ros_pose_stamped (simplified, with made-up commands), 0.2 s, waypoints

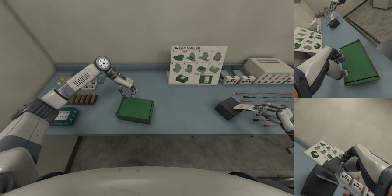R 422 -604 159, 80 34 -50, 46 20 87, 0, tips 16 43 124, 22 54 125, 4 54 126, -12 48 121, -27 50 110. L 526 115 152, -12 0 -99, 1 100 0, 33, tips 15 -23 124, 21 -71 125, 4 -70 125, -13 -71 122, -27 -74 109. Base. Head 0 52. Camera 125 0 636, 62 0 -79, 0 -100 0
right_pose: {position: {x: 0.4220, y: -0.6041, z: 0.1590}, orientation: {x: 0.475, y: 0.723, z: 0.418, w: 0.278}}
right_gripper: {position: 0.0000}
right_thumb: {thumb_x: 0.0158, thumb_y: 0.0432, thumb_z: 0.1239}
right_index: {index_x: 0.0218, index_y: 0.0538, index_z: 0.1253}
right_middle: {middle_x: 0.0044, middle_y: 0.0537, middle_z: 0.1256}
right_ring: {ring_x: -0.0119, ring_y: 0.0476, ring_z: 0.1211}
right_little: {little_x: -0.0273, little_y: 0.0500, little_z: 0.1095}
left_pose: {position: {x: 0.5257, y: 0.1152, z: 0.1518}, orientation: {x: -0.007, y: -0.998, z: 0.000, w: 0.061}}
left_gripper: {position: 0.0329}
left_thumb: {thumb_x: 0.0147, thumb_y: -0.0226, thumb_z: 0.1242}
left_index: {index_x: 0.0206, index_y: -0.0705, index_z: 0.1253}
left_middle: {middle_x: 0.0037, middle_y: -0.0705, middle_z: 0.1252}
left_ring: {ring_x: -0.0127, ring_y: -0.0714, ring_z: 0.1218}
left_little: {little_x: -0.0273, little_y: -0.0738, little_z: 0.1088}
base: {forward: 0.0000, left: 0.0000, turn_left: 0.000}
head: {pan: -0.001, tilt: 0.906}

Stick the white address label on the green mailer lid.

right_pose: {position: {x: 0.4221, y: -0.6043, z: 0.1586}, orientation: {x: 0.475, y: 0.723, z: 0.418, w: 0.278}}
right_thumb: {thumb_x: 0.0172, thumb_y: 0.0579, thumb_z: 0.1173}
right_index: {index_x: 0.0206, index_y: 0.0440, index_z: 0.1213}
right_middle: {middle_x: 0.0046, middle_y: 0.0484, middle_z: 0.1233}
right_ring: {ring_x: -0.0122, ring_y: 0.0481, ring_z: 0.1213}
right_little: {little_x: -0.0273, little_y: 0.0507, little_z: 0.1095}
left_pose: {position: {x: 0.5257, y: 0.1151, z: 0.1519}, orientation: {x: -0.007, y: -0.998, z: 0.000, w: 0.061}}
left_gripper: {position: 0.0330}
left_thumb: {thumb_x: 0.0145, thumb_y: -0.0230, thumb_z: 0.1242}
left_index: {index_x: 0.0206, index_y: -0.0706, index_z: 0.1252}
left_middle: {middle_x: 0.0037, middle_y: -0.0696, middle_z: 0.1248}
left_little: {little_x: -0.0273, little_y: -0.0737, little_z: 0.1088}
head: {pan: -0.003, tilt: 0.907}
